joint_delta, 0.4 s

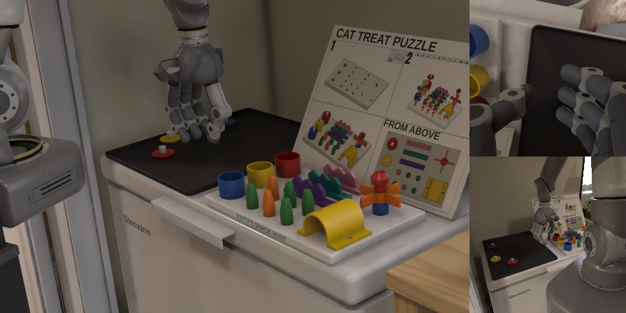R joints 35 10 15 128 -17 49 -107, 429 -148 109, 0 0 -100, 24 97 0, 27, tips 0 -27 176, 30 24 178, 0 23 178, -30 23 178. Torso joints 743. Base. Camera -756 -1031 591, 77 53 -35, 54 -84 -9

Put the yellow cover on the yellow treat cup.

R398548534439471520643489t500508498i500496499m500495499r500496499 B500500500
